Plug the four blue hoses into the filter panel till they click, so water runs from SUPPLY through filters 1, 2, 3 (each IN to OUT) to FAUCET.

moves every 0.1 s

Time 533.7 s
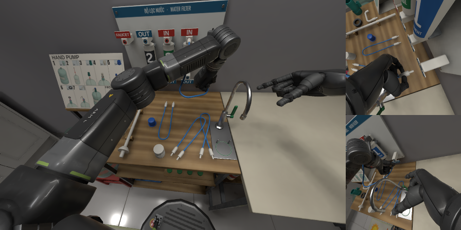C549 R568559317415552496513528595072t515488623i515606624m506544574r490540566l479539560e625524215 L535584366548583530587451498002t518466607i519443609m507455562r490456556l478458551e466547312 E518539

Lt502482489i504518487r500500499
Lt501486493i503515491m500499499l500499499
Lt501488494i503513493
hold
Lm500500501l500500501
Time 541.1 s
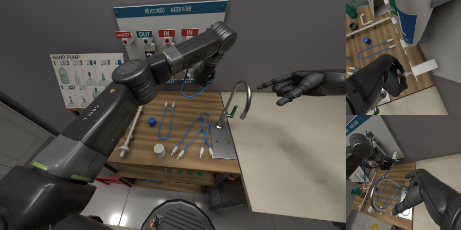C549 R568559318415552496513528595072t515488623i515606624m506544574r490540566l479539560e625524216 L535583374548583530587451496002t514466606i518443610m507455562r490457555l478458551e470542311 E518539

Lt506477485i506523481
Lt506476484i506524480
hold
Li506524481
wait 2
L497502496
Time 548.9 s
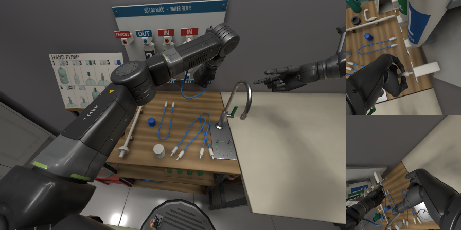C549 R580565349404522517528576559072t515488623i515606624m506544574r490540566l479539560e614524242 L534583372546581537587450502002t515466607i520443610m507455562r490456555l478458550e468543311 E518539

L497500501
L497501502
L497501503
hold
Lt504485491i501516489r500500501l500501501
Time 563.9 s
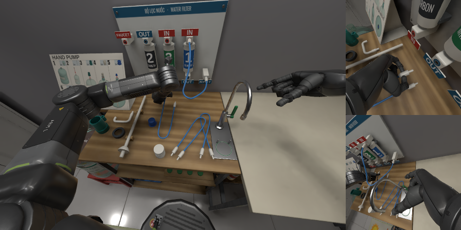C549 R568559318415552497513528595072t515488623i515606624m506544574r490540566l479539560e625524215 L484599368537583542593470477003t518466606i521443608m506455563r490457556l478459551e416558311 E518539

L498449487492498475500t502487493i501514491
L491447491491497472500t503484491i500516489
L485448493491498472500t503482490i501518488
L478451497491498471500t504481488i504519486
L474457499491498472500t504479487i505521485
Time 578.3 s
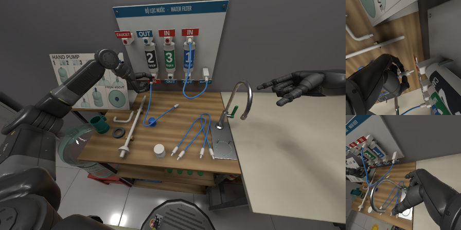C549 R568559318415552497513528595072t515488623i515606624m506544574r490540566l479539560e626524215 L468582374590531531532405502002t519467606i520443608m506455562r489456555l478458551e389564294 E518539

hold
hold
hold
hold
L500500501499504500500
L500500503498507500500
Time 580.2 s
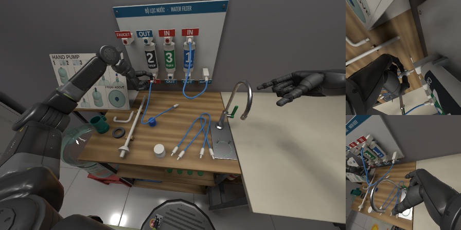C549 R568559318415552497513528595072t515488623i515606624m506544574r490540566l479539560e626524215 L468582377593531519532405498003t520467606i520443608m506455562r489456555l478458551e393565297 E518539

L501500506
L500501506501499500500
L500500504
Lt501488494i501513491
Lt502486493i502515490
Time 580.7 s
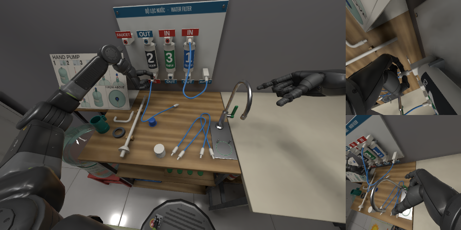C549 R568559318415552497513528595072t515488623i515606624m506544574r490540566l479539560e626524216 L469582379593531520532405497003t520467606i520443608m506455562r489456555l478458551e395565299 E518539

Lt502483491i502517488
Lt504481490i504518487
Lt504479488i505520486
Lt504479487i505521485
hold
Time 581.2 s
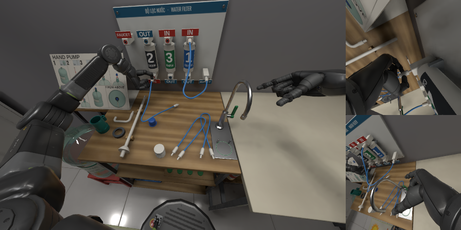C549 R568559318415552497513528595072t515488623i515606624m506544574r490540566l479539560e626524216 L469582379593531520532405497002t519466606i519443607m506455562r489456555l478458551e395565299 E518539

hold
L500501501t502489495i503511494
L500501502t500501500i500501500
Li497500499
L500498499t499502500i494499499
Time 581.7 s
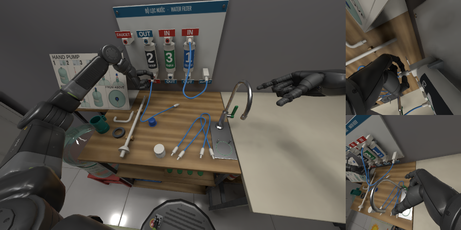C549 R568559318415552497513528595072t515488623i515606624m506544574r490540566l479539560e626524215 L469583380593531520532405497004t519467606i520441609m506455562r489456555l478458551e395565299 E518539

L500499493500501500500t500503500i498499499
L500500489t500503501i499499499
L499500489t500502500i500499499
L500500491t500500499i500499499
Lt500499499
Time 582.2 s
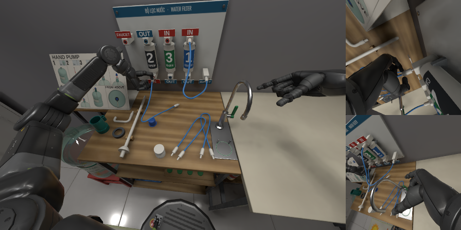C549 R568559318415552497513528595072t515488623i515606624m506544574r490540566l479539560e626524215 L469582377593531519532405497008t519470606i518439607m506455562r489456555l478458551e394565298 E518539

hold
hold
Lt499498501i500502501m500502512r501503511l501503509
L499500498t499496501i501504501
Lt499496501i501504501r500502508
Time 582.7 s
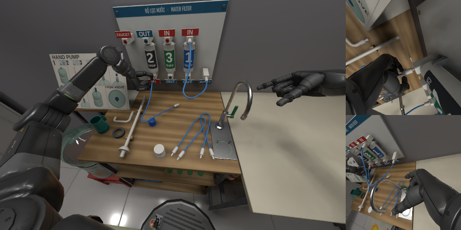C549 R568559318415552497513528595072t515488623i515606624m506544574r490540566l479539560e626524215 L469582377593531519532405497004t518468606i518440608m506457572r490459564l479461558e393565297 E518539

Lt500496500i500499500
hold
Lt500498500
Lt500498500
hold
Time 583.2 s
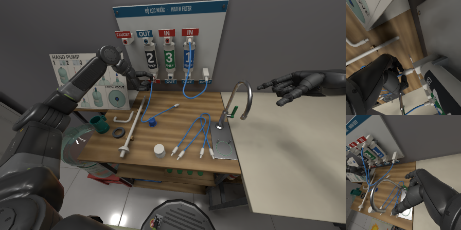C549 R568559318415552497513528595072t515488623i515606624m506544574r490540566l479539560e625524215 L469582377593531519532405497001t518464607i518439608m506457574r490460566l479461559e393565297 E518539

Lt500499498i500504498
Lt501493495i502510495m500500497r500500497l500499498
Lt501492494i502511494l501500497
Lt501491495i502510495m500500497r500500497l501499497
Lm500500497r500500497l501499497
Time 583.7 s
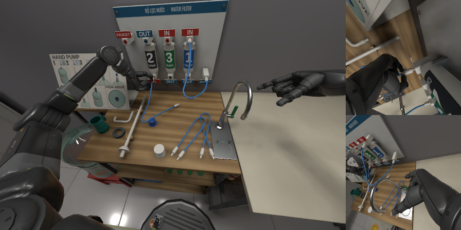C549 R568559318415552497513528595072t515488623i515606624m506544574r490540566l479539560e625524215 L469582377593531519532405497000t518463606i518441608m506457571r490460563l479461557e393565297 E518539

Lm500500497r500500497
L500500499m500500497r500500497l500500498
L500499501m500500497r500499497l500500498
L500499504501499499500
L500498507t502489494i502512493m500500497r500499498l500499498
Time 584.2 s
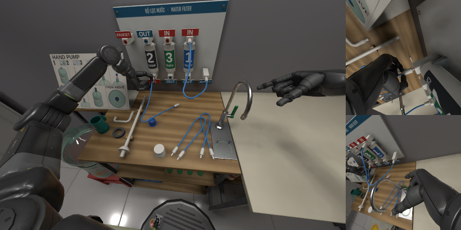C549 R568559318415552497513528595072t515488623i515606624m506544574r490540566l479539560e626524215 L469582377593531519532405497000t517463606i519440608m506457567r490459559l479460553e394565298 E518539

L501498509502498499500t502487492i502514491r500499498
L501497511t503485491i503516490m500499498
L501496511t503483489i501518488m500499498r500499499l500499499
L501496509502499499500t505481487i500521486
L501497508t507480487i504521487m500499499r499499499
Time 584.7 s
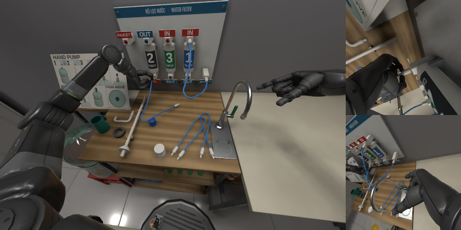C549 R568559318415552497513528595072t515488623i515606624m506544574r490540566l479539560e626524216 L469582380593531521532405497000t514462605i519441607m506456563r490458556l478458551e395565300 E518539

hold
L500497504
hold
hold
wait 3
L500499502500501500500t507483489i504519488m500500501r500500501
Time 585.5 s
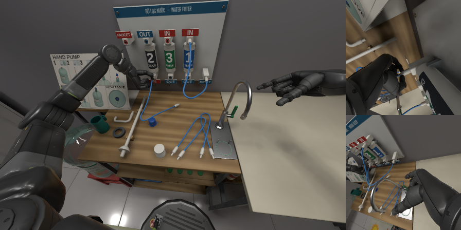C549 R568559318415552497513528595072t515488623i515606624m506544574r490540566l479539560e626524216 L469582381593530522532405497000t513462605i518440607m506455563r490457556l478458551e396565300 E518539

L499500500t505493496i502509495m500501505r500501502l500500502
L499501498500501500500t504506502i500497500m500502510r500502505l501503505
L499502498500501501500t503510501i499492501m500500508r500502508l501503506
L499502498t503511502i498491501m500500506l501502506
L498501497499501500500t502508501r500500504
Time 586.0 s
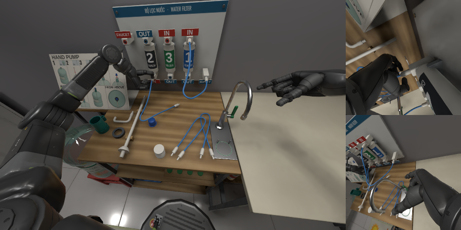C549 R568559318415552496513528595072t515488623i515606624m506544574r490540566l479539560e625524215 L469583380593531520533405497013t517473606i517432608m506456573r490460564l479461558e395565299 E518539

L494498495t500503500i499498500r500500502
L487495494500501500500i500501500
L478491490503503501500t499499500
L472486484507506503500t500499500e490492494
L475479471512511505500
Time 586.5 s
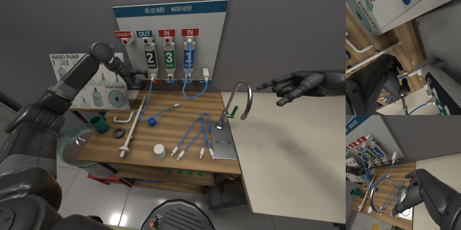C549 R568559318415552496513528595072t515488623i515606624m506544574r490540566l479539560e626524215 L461579376593533517534406491014t517474606i517432608m506456574r490460566l479461559e391563295 E518539

L486473458518516507500
L508474451522519509500
L527482452523519512500
L543494461524518514500
L548505472523516515500
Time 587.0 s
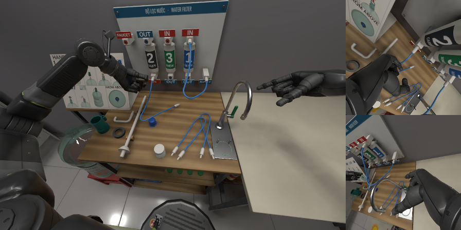C549 R568559318415552497513528595072t515488623i515606624m506544574r490540566l479539560e626524216 L469571356589546504542424450014t517474606i517432608m506456574r490460566l479461559e382560288 E518539

L549516484523515516500
L545523493522514518500
L538530502522513520500e535510529
L530535508521513521500
L521540515521512522500
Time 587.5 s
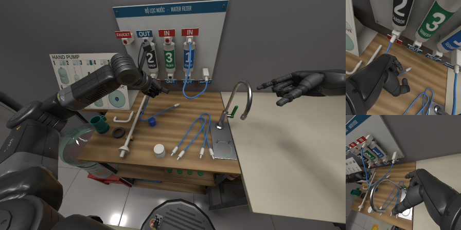C549 R568559318415552497513528595072t515488623i515606624m506544574r490540566l479539560e625524215 L486583355573568505545457422014t517474606i517432608m506456574r490460566l479461559e392563297 E518539

L515544519520511523500
L512548522519510524500
L511548522516509522500
L512545519511507517500e531516514
L512541515507504511500e530515512
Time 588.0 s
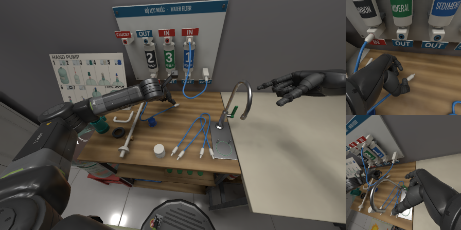C549 R568559318415552497513528595072t515488623i515606624m506544574r490540566l479539560e625524215 L492606366546587516538497408014t517474606i517432608m506456574r490460566l479461559e403569303 E518539

L511532510503501506500
L508523506
L505513502
hold
hold
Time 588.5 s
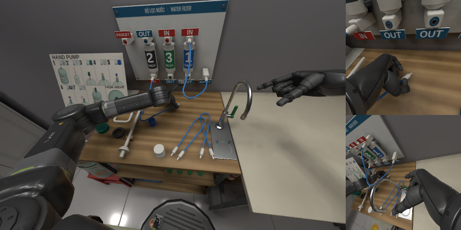C549 R568559318415552497513528595072t515488623i515606624m506544574r490540566l479539560e625524215 L495614369543588518538500408014t517474606i517432608m506456574r490460566l479461559e409573305 E518539

hold
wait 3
L500503499500497502500
L501506498499493504500
L503509497498491505500
L503510497498491505500
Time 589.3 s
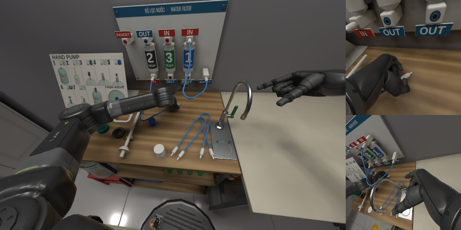C549 R568559318415552497513528595072t515488623i515606624m506544574r490540566l479539560e625524215 L496616369538591519546500411014t517474606i517432608m506456574r490460566l479461559e412574306 E518539

L501512498499494504500
L500514498
L499513499
L499510499
L499505499
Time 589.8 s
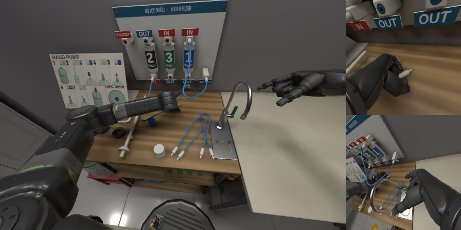C549 R568559318415552497513528595072t515488623i515606624m506544574r490540566l479539560e625524215 L496621369535592520549501413014t517474606i517432608m506456574r490460566l479461559e415576307 E518539

hold
hold
Lt500498501i500503500
Lt500496500i501505500
Li501505500
Lt500497500i501505500
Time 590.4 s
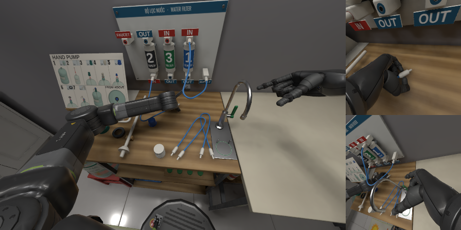C549 R568559318415552497513528595072t515488623i515606624m506544574r490540566l479539560e625524216 L496621369535592520549501413009t518471606i518437608m506456574r490460566l479461559e415577307 E518539

Lt500498500i500505500
Lt499503500i500505500
Li500505500
Li501505500
Li501505500
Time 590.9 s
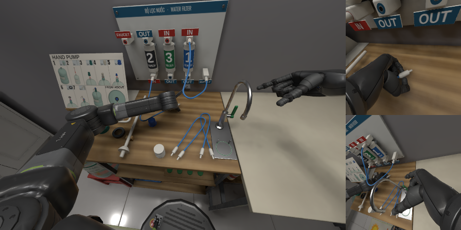C549 R568559318415552497513528595072t515488623i515606624m506544574r490540566l479539560e625524215 L496621369535592520549501413007t517472606i519444608m506456574r490460566l479461559e415577307 E518539

Lt500501501i501505500
Lt500498500i500502498
Lt501493498i501506496m500500498r500499498l500499498
Lt501488497i502509494m500500497r500500497l501500497
Lt500491497i501508496m500500497r500500497l501500497
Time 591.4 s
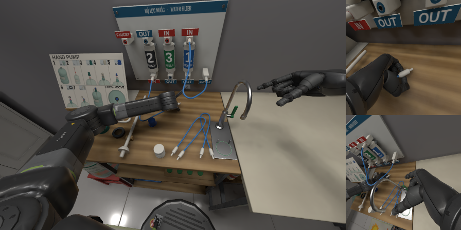C549 R568559318415552497513528595072t515488623i515606624m506544574r490540566l479539560e625524215 L496621369535592520549501413000t518466604i520451605m506456572r490459564l479461558e415577307 E518539

Lt500496500i500503500m500500497r500500497l501499497
Lm500500497r500500497l501500498
Lt500497500i501503500m500500497r500500497l500500498
Lt500496499i501504498m500500497r500499497l500500498
Lt500494498i501506497m500500497r500499497l500500498
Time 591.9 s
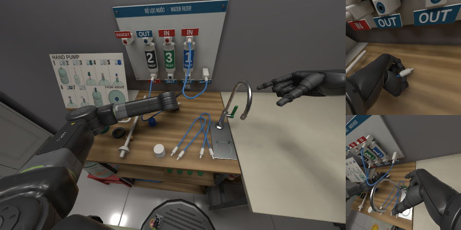C549 R568559318415552497513528595072t515488623i515606624m506544574r490540566l479539560e625524215 L496621369535592520549501413000t518464605i521453606m506456567r490459559l479460554e415577307 E518539

Lt500493498m500500497l500499498
Lt500495499i499502499m500500497r500499498
Lt501494498i501502498m500499498l500499499
R498501498 L499500499t501493497i502507495r500499499l500499499
Lt501492496i502508494m500499499r500499499l500499499
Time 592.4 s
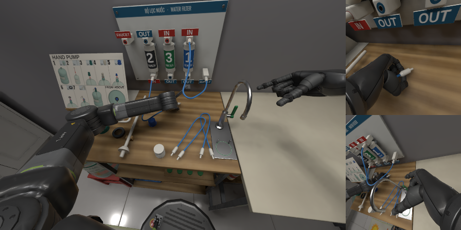C549 R568559318415552497513528595072t515488623i515606624m506544574r490540566l479539560e625524215 L496621369535592520549501413000t518462606i520452607m506456563r490458557l478459552e415577307 E518539

Lt501492496i502509494
Lt501490495i502510493
hold
L499500498t501492496i502507495m500500501l500500501
L499499498500500499500t500499499i499496499m500500502r500501502l501501503
